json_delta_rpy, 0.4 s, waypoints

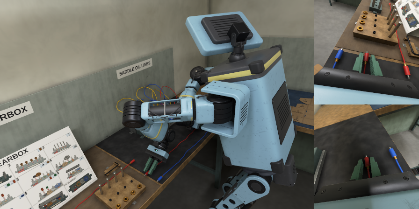R 329 -126 17, -4 -82 -58, -100 5 0, 21. L 330 382 15, -1 82 -57, 100 0 -1, 21. Base. Camera -239 915 760, 59 -67 -44, -77 -63 -8

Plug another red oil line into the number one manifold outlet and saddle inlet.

{"right": {"position": {"x": -0.4, "y": 0.0, "z": -0.1}, "grip": 0.00}, "left": {"position": {"x": -0.1, "y": -0.1, "z": 0.0}, "rotation": {"roll": -0.1, "pitch": 0.0, "yaw": 0.0}, "grip": 0.00}}
